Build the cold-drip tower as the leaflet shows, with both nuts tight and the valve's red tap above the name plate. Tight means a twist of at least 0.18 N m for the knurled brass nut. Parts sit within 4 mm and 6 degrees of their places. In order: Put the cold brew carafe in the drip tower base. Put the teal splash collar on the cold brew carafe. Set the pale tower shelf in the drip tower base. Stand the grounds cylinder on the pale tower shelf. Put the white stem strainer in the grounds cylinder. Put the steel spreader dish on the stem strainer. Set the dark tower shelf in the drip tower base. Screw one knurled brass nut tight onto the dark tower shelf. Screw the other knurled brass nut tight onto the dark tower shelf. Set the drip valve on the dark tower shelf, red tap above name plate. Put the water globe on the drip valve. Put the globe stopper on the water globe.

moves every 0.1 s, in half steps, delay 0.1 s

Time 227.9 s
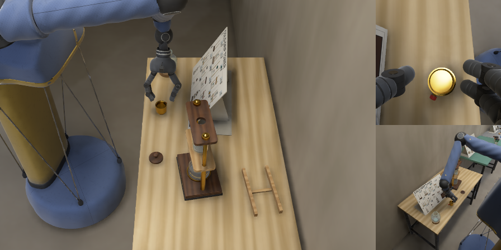C549 R470828578496589455400500509063t500456677i515542678m485542678e482678538

R496506502500498500500
hold
hold
hold
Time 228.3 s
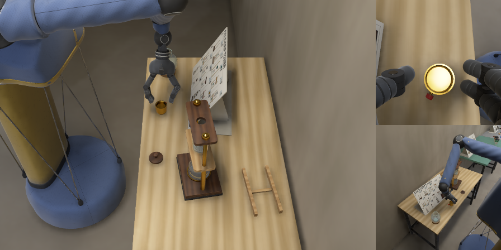C549 R469831579497588453400500506063t500456677i515542678m485542678e482681542

hold
hold
R500498500
hold
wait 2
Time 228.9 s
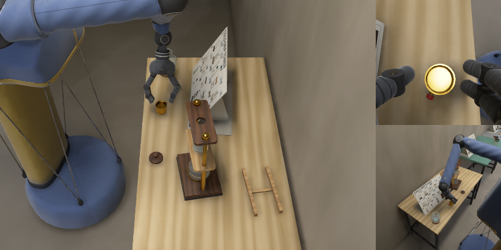C549 R470831579497588453400500506063t500456677i515542678m485542678e482681542

R496522505e502516511
R494544508t500504500i500495500m500496500
R497550508t500505500m500495500
R498544503t500505500i500495500m500495500
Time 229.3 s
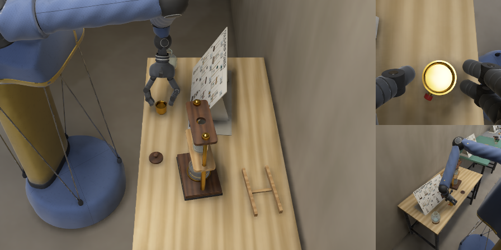C549 R469838580497588453400500506061t500458677i515541678m485541678e482684544

R497524500t500505500i500495500m500495500
Rt500505500i500494500m500495500
R499498502t500505500m500495500
R499498502t500505500i500494500m500495500
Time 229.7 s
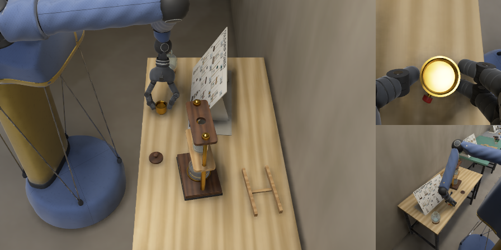C549 R469843580497588453400500506048t500464677i515534678m485535678e483690545

Rt500505500i500494500m500495500
Rt500503499i500497499m500497499
Rt500510497i500492498m500492498
Rt500518494i500487496m500487496
Rt500520494i500485496m500485496
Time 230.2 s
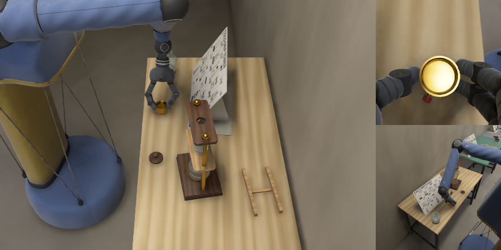C549 R469843580497588453400500506043t500467676i515532678m485532678e483690545

Rt500520494i500484496m500484496
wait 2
R500470493500494500500
R504440481500482500500
R512418464500468500500
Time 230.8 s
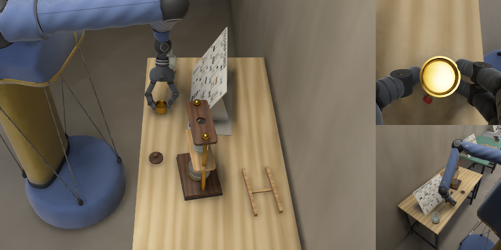C549 R469840580498588453400500504041t500468676i515531678m485532678e483687545

R516410449500454500500e485398466
R519408439500446500500e480390457
R521410436500442500500e475394444
R521412436499442502500
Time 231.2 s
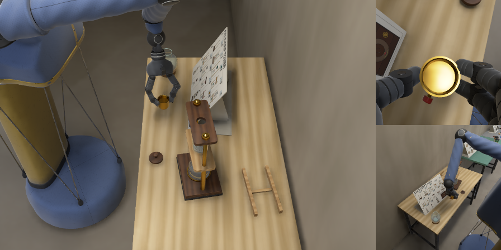C549 R473822569513588455404500472041t500468676i515531678m485532678e479666537

R521412436499442502500
R524408438500442500500
R523408442500444500500e446408382
R521412448500446500500e439418374
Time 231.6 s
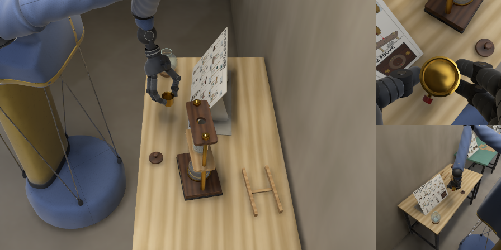C549 R480800553533588467430500429041t500468676i515531678m485532678e468638512

R522414454500450500500e432432364
R521418458500454500500e426444359
R520422463500458500500e416444369
R520424467500460500500e408450376
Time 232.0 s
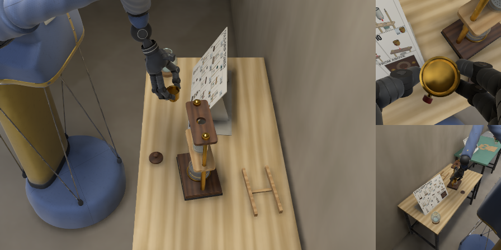C549 R484784544542588480457500409041t500468676i515531678m485532678e456627490

R520426467500460500500e404468365
R518428463501462498500e400486357
R518430456503464500500e394500358
R517436450502466501500
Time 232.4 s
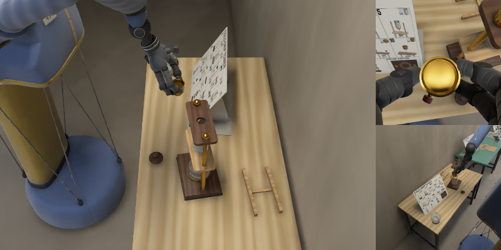C549 R489768536547588493486500401041t500468676i515531678m485532678e435618463

R515442446500466500500
R514448435500470500500
R511456423500472500500e387542385
R511466413501472498500e385552393
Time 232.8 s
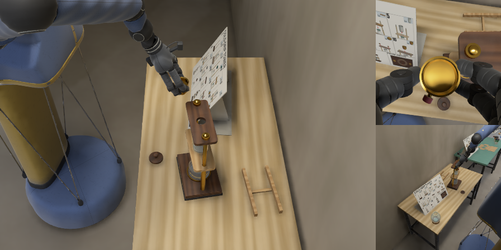C549 R493755523547588505511500401041t500468676i515531678m485532678e412621436

R514478408501470498500e392562401
R519486404500466500500e402570411
R523498402500460500500e417574425
R524510408500460500500e435586433
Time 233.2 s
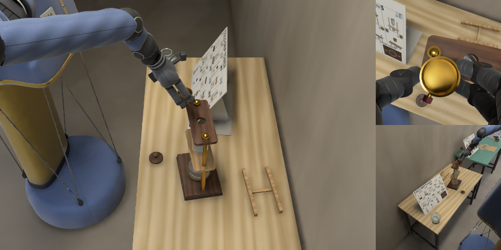C549 R496750502544588516534500406041t500468676i515531678m485532678e388633415

R519518432500468497500e461586448
R510520460498480499500e482568464
R504510485498492499500
hold
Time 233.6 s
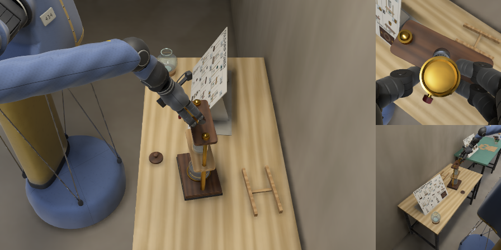C549 R500755486539588527556500417041t500468676i515531678m485532678e379650404

hold
hold
hold
R518498513e522516501
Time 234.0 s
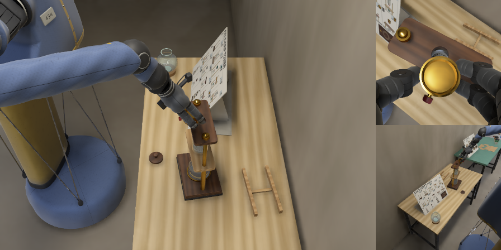C549 R500755486539588526556500417041t500468676i515531678m485532678e379650404

R535500526e544518508
R539504532497500500500e550510513
R532504527e540502513
R517504518
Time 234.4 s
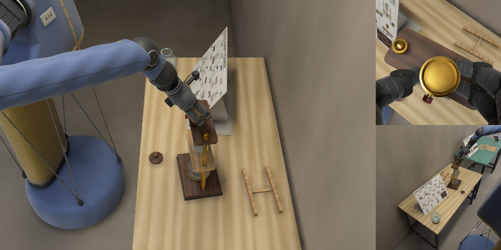C549 R508756490539588526556499417041t500468676i515531678m485532678e389651407

R504506508
R499508502
R499510502
R499512504
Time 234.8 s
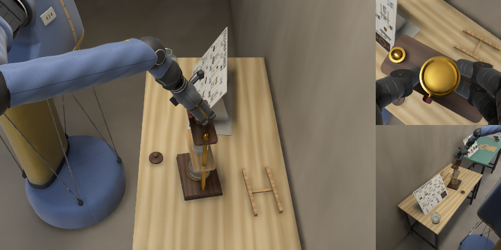C549 R509759491539588526556499417041t500468676i515531678m485532678e391652407

R499514504
R498516503
R497512500
R497506500
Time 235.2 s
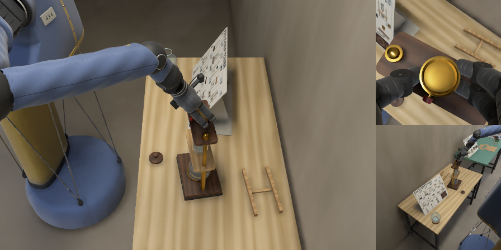C549 R509762492539588526556499417041t500468676i515531678m485532678e392654407

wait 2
Rt500510497i500492498m500492498
Rt500499500i500499500m500499500
Rt500498500i500501500m500501500
R498498503t500498500i500503500m500503500
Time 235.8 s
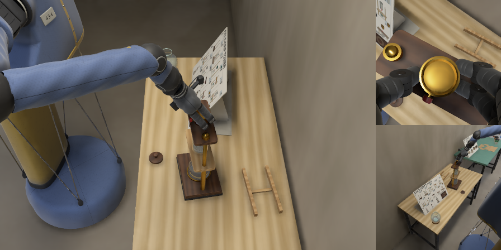C549 R509763492539588526556499417045t500465676i515532678m485533678e392654407

Rt500497500i500504500m500504500
Rt500494500i500508500m500507500
hold
Ri500504500m500504500
hold
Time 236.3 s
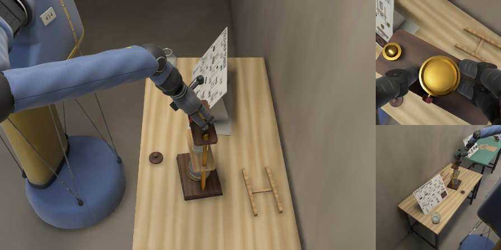C549 R509763492539588526556499417055t500461676i515538678m485538678e392654407

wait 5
R499496504
hold
hold
hold
R501476506496500499500
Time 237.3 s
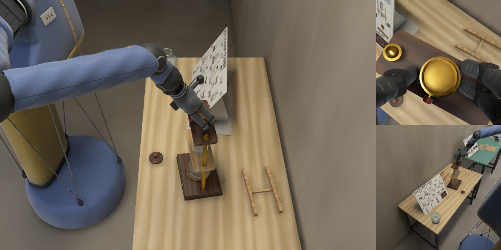C549 R509763492539588526556499417058t500459676i515539678m485539678e392654407

R506454509492500497500
R514446521484502495500e526450532
R523452532475502494500e552432554
R525466554472502494500
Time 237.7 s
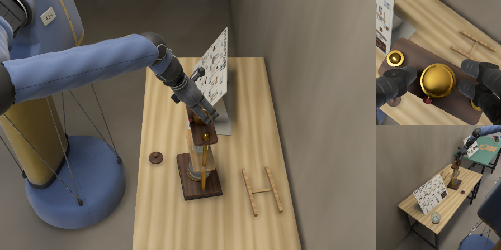C549 R512754494542589517555490417058t500459676i515539678m485540678e398643414

R514486571474502495500
R499506587484502495500
R486522602492502497500e576476565
R475530604e575484567
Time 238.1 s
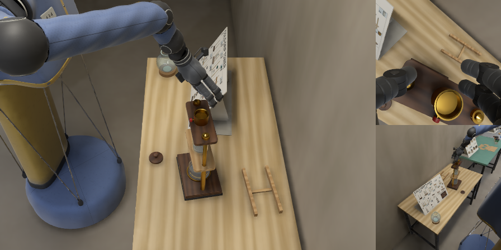C549 R515752508545589504554476419058t500459676i515539678m485540678e412635426

R472534604502500501500e569498557
R473536602504500501500e566508552
R471536601506500499500e563512553
R470540600507500500500e563518553
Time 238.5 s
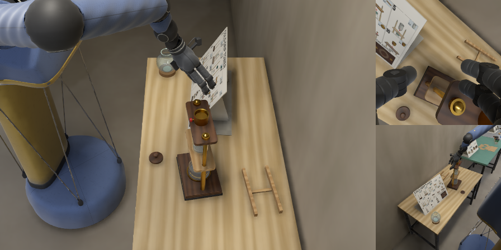C549 R510760530545589504553476419058t500459676i515539678m485540678e428632441

R468540599508500503500e561522551
R468538599509500502500e560524553
R468540599509500502500e561526559
R468540599509500502500e560530563
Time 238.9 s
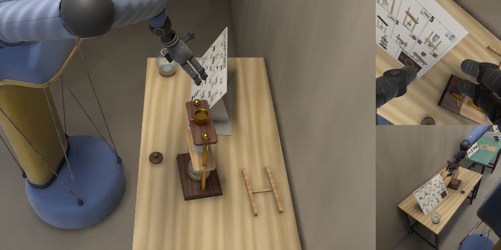C549 R503771555545589509553482417058t500459676i515539678m485540678e446636460

R467540600509498502500e559534565
R467540598509498502500
R468542596509500502500t500496500i500504500m500504500
R468542596509500502500t500487500i500513500m500513500
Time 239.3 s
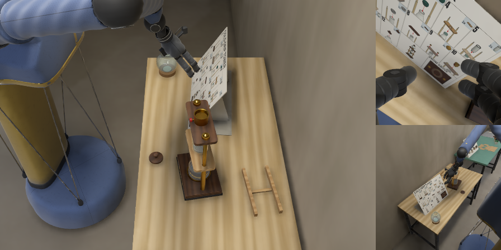C549 R497779574543589514554487417058t500459676i515539678m485540678e457641472

R467542598506500502500t500479500i500521500m500521500e551540579
R467544598506500502500t500475500i500526500m500526500e547540583
R467544598509500502500t500480500i500522500m500521500e542546577
R466544595509500502500t500487500e539552574
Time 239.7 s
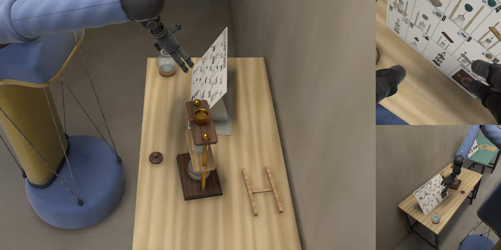C549 R489791598542589519553493416103t500436677i515562679m485562679e471652496

R465544594508500503500i500506499e536554575
R465544594508500503500t500497500e531554581
R465544596507498500500
R464540598506498499500
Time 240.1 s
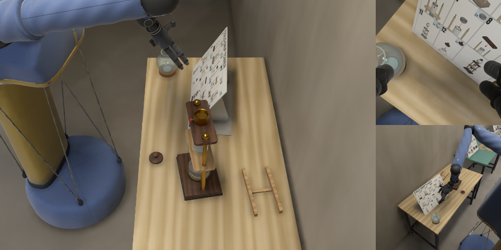C549 R482800616540589524553499415121t500428677i515571678m485571678e477660511

R465538596504500498500
R465538596502500497500
R467538590501500496500
R474538568501500496500e508564566
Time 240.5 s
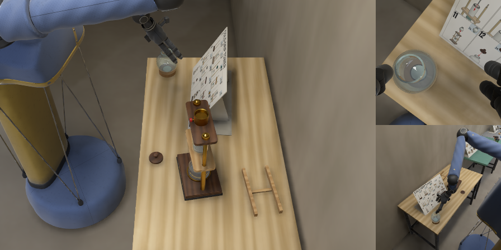C549 R475809637540588526553501415122t500427677i515571678m485571678e481670534

R484534541e510576523
R492520517e508552496
Re503518492
hold
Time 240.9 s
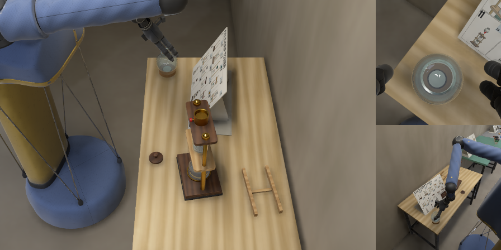C549 R472816648542587526553500415122t500427677i515571678m485571678e482683544

hold
hold
hold
R498500499
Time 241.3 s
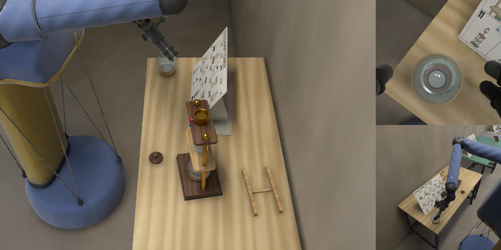C549 R472816648542587527554500416122t500427677i515571678m485571678e482683544

hold
hold
hold
R499520502e506548485
R498544503e509586474
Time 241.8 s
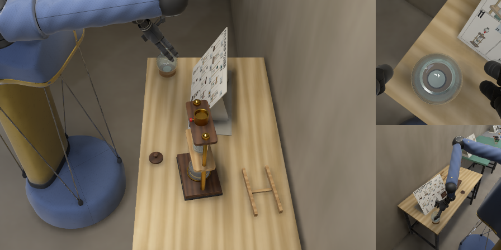C549 R472817648542587527554500416122t500427677i515571678m485571678e483687543

R499554502e509584482
R500550500e503558490
R497548500e502568481
R496546502t500506500i500495500m500497500e499586472
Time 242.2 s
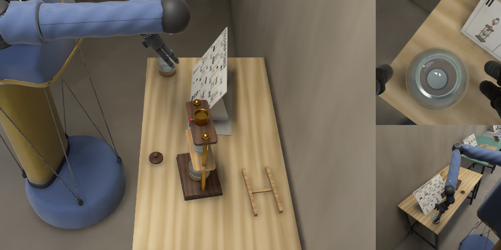C549 R472827648542587527553500415122t500427677i515571678m485571678e483699541

R497544500t500507500m500496500e498574476
R497538500t500506500i500494500
R499520502i500494500m500496500
Ri500494500m500496500
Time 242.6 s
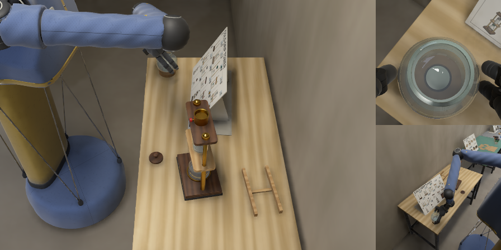C549 R472837648542587527553500415112t500433677i515567678m485568678e483713538

R497498500t500501500i500494500m500496500
Rt500502500i500494500m500496500
Rt500503500i500494500m500496500
Rt500504500i500494500m500496500
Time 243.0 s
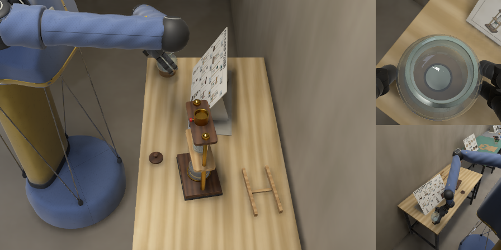C549 R471838648542587527553500415104t500434677i515559678m485563678e483714538

Rt500504500i500499500m500496500
Rt500504500m500495500
Rt500504500m500495500
Rt500499500m500495500
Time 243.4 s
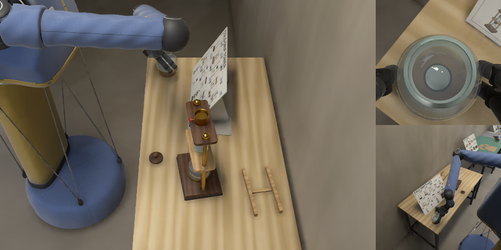C549 R472838648542587527553500415098t500438677i515558678m485559678e483714538

Rm500500499
Rt500507500i500493500m500495500
Rt500516500i500487500m500489500
Rt500523499i500483500m500484500
hold
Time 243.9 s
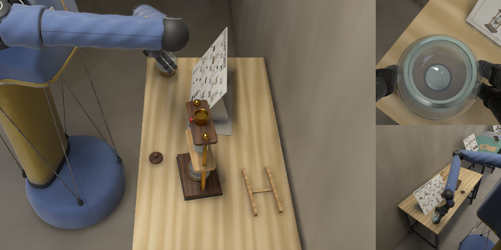C549 R472838648542587527553500415093t500440677i515556678m485556678e483714538

Rt500523498i500482499m500483499
Rt500522498
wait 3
R502474491
R505446476500504500500
R511430453500508500500
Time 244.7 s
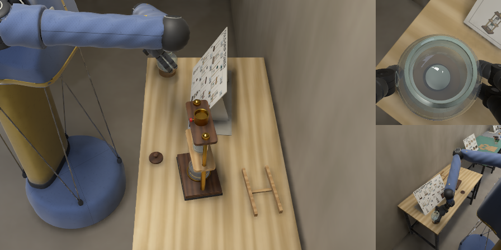C549 R472832645542587526552500415092t500441677i515556678m485555678e484709535

R518426433500510500500
R520430420498510499500
R522436414498512499500
R523442410500514500500
